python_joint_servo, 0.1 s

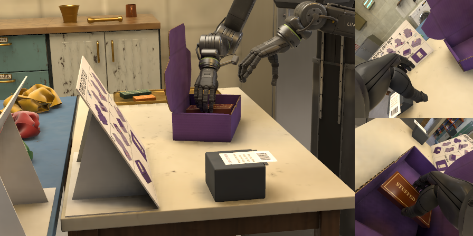R joints 13 23 -44 106 25 -62 1, 422 -24 60, -1 0 -100, 69 73 0, 51, tips 13 5 105, 18 69 106, 3 68 105, -11 68 102, -23 65 92. L joints 2 52 -6 118 53 -57 1, 483 282 201, 15 -7 -99, -89 42 -17, 70, tips 12 2 104, 17 -81 105, 3 -81 106, -10 -81 102, -23 -81 89. Torso joints 766. Base. Camera 1402 1439 497, -49 -83 -26, -86 51 -3
right.servo_j([0.228, 0.393, -0.769, 1.856, 0.439, -1.089, 0.014])
right.gripper.move(0.051)
right.move_thumb(0.013, 0.005, 0.105)
right.move_index(0.018, 0.069, 0.106)
right.move_middle(0.003, 0.068, 0.105)
right.move_ring(-0.011, 0.068, 0.102)
right.move_little(-0.023, 0.065, 0.092)
left.servo_j([0.033, 0.909, -0.108, 2.055, 0.933, -0.997, 0.017])
left.gripper.move(0.070)
left.move_thumb(0.012, 0.002, 0.104)
left.move_index(0.017, -0.081, 0.105)
left.move_middle(0.003, -0.081, 0.106)
left.move_ring(-0.010, -0.081, 0.102)
left.move_little(-0.023, -0.081, 0.089)
torso.move(0.766)
base.move(0.000, 0.000, 0.000)

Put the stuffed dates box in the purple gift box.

right.servo_j([0.206, 0.376, -0.787, 1.745, 0.422, -0.976, -0.020])
right.gripper.move(0.036)
right.move_thumb(0.013, 0.016, 0.105)
right.move_index(0.017, 0.063, 0.106)
right.move_middle(0.003, 0.064, 0.105)
right.move_ring(-0.011, 0.067, 0.102)
left.move_thumb(0.012, 0.002, 0.105)
left.move_little(-0.023, -0.081, 0.090)
